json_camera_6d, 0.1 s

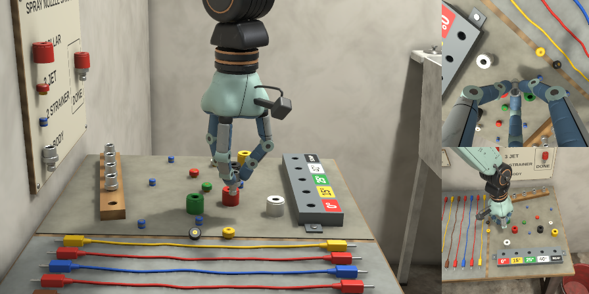R 18 36 815, -2 94 33, -99 3 -16, 12, tips 0 -15 146, 13 7 146, -12 7 146. Camera 373, 2 -94 -33
{"arm": {"position": [0.018, 0.036, 0.815], "rotation": [0.165, 0.327, -0.930, -0.986, 0.035, -0.163], "gripper": 0.012, "thumb": [0.000, -0.015, 0.146], "index": [0.013, 0.007, 0.146], "middle": [-0.012, 0.007, 0.146]}}

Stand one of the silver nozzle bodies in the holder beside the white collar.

{"arm": {"position": [0.072, 0.035, 0.813], "rotation": [0.164, 0.325, -0.931, -0.986, 0.042, -0.160], "gripper": 0.000, "thumb": [0.000, -0.008, 0.143], "index": [0.002, 0.001, 0.140], "middle": [-0.002, 0.001, 0.141]}}
